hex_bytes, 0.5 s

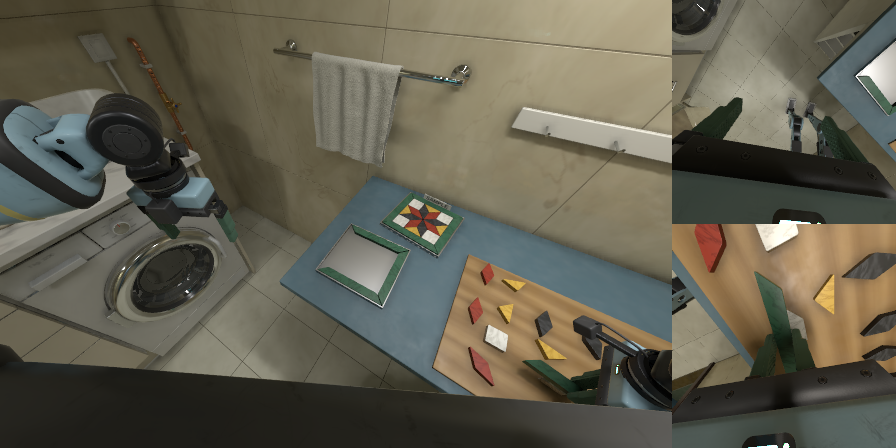R 444 506 42, 0 100 0, 70 0 72, 23. L -264 343 279, 0 100 0, 100 0 -6, 110. Base. Camera 1354, 0 75 66, 100 0 0

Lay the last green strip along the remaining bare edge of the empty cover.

D978977FF7F3801B51DF8800800800800800800000800800800
